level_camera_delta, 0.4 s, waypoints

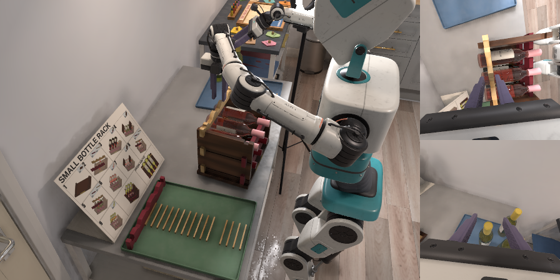R 96 788 1569, -76 64 9, 11 0 99, 72. L 30 790 1140, 0 100 -1, 92 -1 -39, 30. Base. Camera 1060, 0 67 75, 100 1 0

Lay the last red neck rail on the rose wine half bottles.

R500500500 L413492420492496503503
